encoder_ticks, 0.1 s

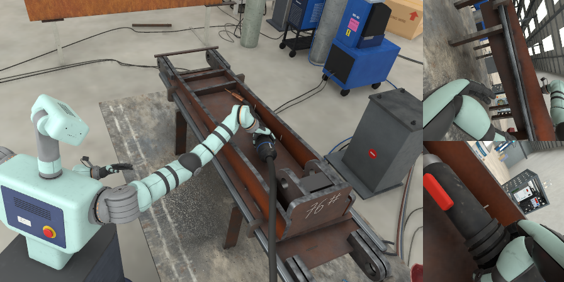R joints 83 36 29 40 -8 -99 54, 666 -570 407, -9 -22 -97, 52 -84 14, 47, tips 15 8 103, 16 69 106, 3 66 105. L joints 15 25 -35 112 -79 21 -144, 407 -28 264, -10 -90 42, -88 27 38, 66, tips 12 0 105, 18 -78 105, 3 -79 105. Torso joints 178. Camera -463 -669 1411, 71 21 -67, 35 -93 8
2993,2463,2381,2498,1960,924,2666,47,15,8,103,16,69,106,3,66,105,2218,2332,1644,3319,1149,2284,413,66,12,0,105,18,-78,105,3,-79,105,178

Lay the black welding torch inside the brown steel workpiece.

2994,2461,2384,2505,1961,911,2664,61,14,0,104,17,78,106,3,76,105,2218,2333,1643,3319,1148,2283,414,66,12,0,105,18,-79,105,3,-79,105,178
